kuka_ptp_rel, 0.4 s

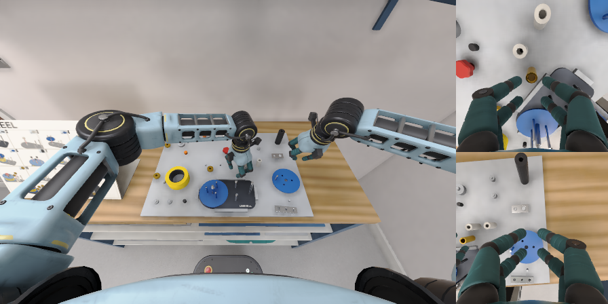R joints 97 69 -100 123 -105 77 -29, 464 -258 146, 30 -2 -95, -7 -100 0, 16, tips 19 -16 131, 19 16 131, -19 17 131, -19 -16 131. L joints 86 6 -101 81 -92 79 -71, 452 -41 63, 0 1 -100, -82 -57 0, 30, tips 19 23 131, 19 -23 131, -19 -23 131, -19 23 131. Torso joints 742. Base. Head 0 52. Camera 129 -2 576, 62 0 -78, 0 -100 0

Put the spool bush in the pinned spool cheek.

R: GRIP(16.7)
L: PTP_REL {A1 -1.38, A2 -0.52, A3 -0.94, A4 -1.16, A5 -0.95, A6 -1.29, A7 -0.07}
L: GRIP(29.8)
